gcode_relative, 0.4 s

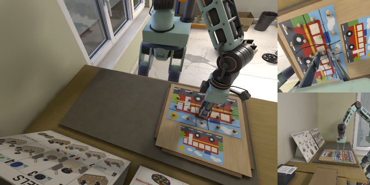R 462 296 49, 0 1 -100, 100 -4 0, 31. Base. Camera 825 151 576, -57 -25 -78, -32 94 -7

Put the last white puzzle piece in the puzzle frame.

G91 G1 X-1.0 Y-0.1 Z33.3 A0.0 B0.0 C0.0 S54.8
